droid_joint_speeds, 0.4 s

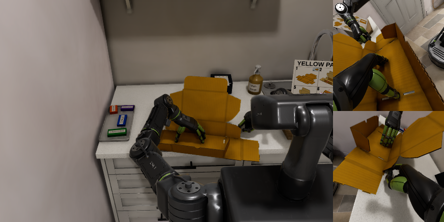R joints 71 18 -54 46 89 -78 -49, 612 -103 931, -13 4 -99, 34 94 0, 0, tips 33 78 95, 28 110 121, 5 40 64, -10 38 59, -22 38 54. L joints 70 27 -56 49 98 -87 -79, 585 179 925, 1 -3 -100, 7 100 -3, 96, tips 15 13 122, 21 -106 124, 4 -107 125, -13 -107 122, -28 -104 102. Torso joints 428. Base. Camera -368 249 1744, 82 2 -56, 0 -100 -4

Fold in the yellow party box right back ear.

[-0.16, 0.36, -0.15, 1.12, -0.34, 0.30, 1.00, 1.00, 0.000, 0.000, 0.000, -0.001, -0.002, 0.002, 0.000, 0.000, 0.000, 0.000, 0.000, 0.000, 0.000, 0.000, 0.000, 0.00, 0.00, 0.00, -0.01, 0.00, 0.00, -0.01, 0.07, 0.000, 0.000, 0.000, 0.000, 0.000, 0.000, 0.000, 0.000, 0.000, 0.000, 0.000, 0.000, 0.000, 0.000, 0.000, 0.002, 0.000, 0.000, 0.000]
